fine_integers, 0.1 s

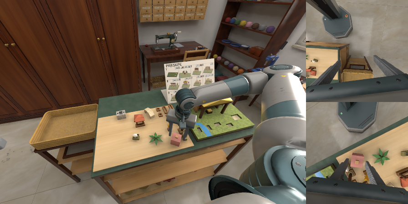R 401 -324 873, 0 -1 -100, 74 68 0, 64. L 462 317 1150, 0 0 -100, 0 100 0, 128. Base. Head -27 41. Camera 129 -38 1446, 67 -34 -66, -45 -89 0
40102,-32420,87344,12586,28716,-56,6385,46205,31733,114990,22,-31393,7,12800,0,0,0,-4708,7243

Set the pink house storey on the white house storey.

40128,-32392,84608,12615,28693,-45,6385,46234,31721,114983,24,-31386,-2,12800,-18,-4,3,-4699,7243
